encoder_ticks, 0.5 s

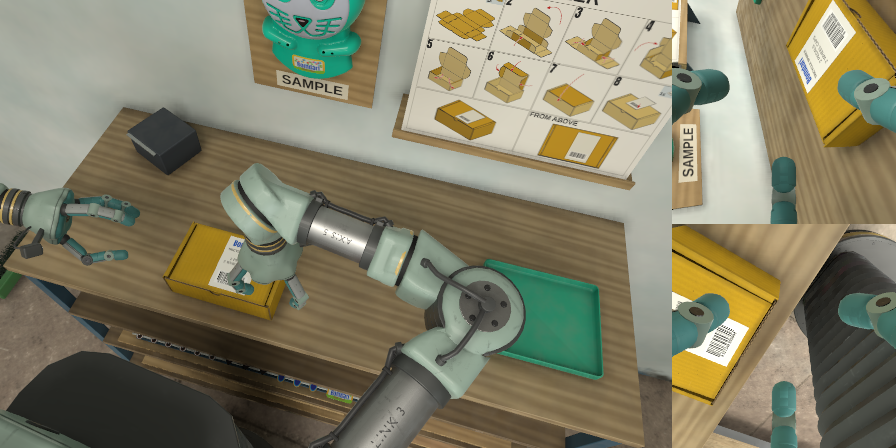R joints 99 28 -86 116 -119 114 46, 419 -82 189, 3 0 -100, -100 -9 -3, 74, tips 0 -45 147, 39 23 147, -39 23 146. L joints 108 82 -124 126 -34 28 143, 412 201 194, 33 -87 -36, -79 -5 -62, 74, tips 0 45 146, 39 -23 146, -39 -22 146. Torso joints 343. Base. Camera 133 -266 884, 52 16 -84, 35 -93 4
3180,2363,1066,3368,697,3350,2567,74,0,-45,147,39,23,147,-39,23,146,3272,2977,642,3485,1663,2364,3676,74,0,45,146,39,-23,146,-39,-22,146,343,0,0,2048

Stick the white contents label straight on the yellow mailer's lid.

done
